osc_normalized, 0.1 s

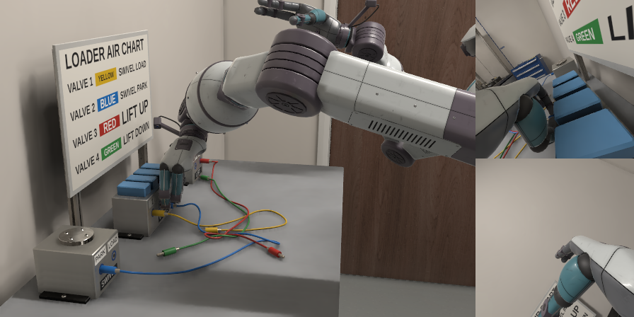R 652 -286 450, 71 70 13, 66 -71 24, 119, tips 21 -14 152, 30 130 154, 6 130 155. L 844 37 39, 8 25 -97, 12 -96 -24, 0, tips 23 -45 133, 28 -69 136, 9 -55 79. Camera 485 1062 488, 19 -94 -30, -98 -20 0

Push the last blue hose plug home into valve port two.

[0.000, 0.000, 0.000, 0.000, 0.000, 0.000, -1.00, 0.000, 0.000, 0.000, 0.000, 0.000, 0.000, 0.000, 0.000, 0.000, -0.004, 0.001, 0.002, 0.000, 0.000, 0.000, 1.00, -0.001, 0.025, 0.017, -0.006, -0.024, 0.014, 0.000, 0.000, 0.000]
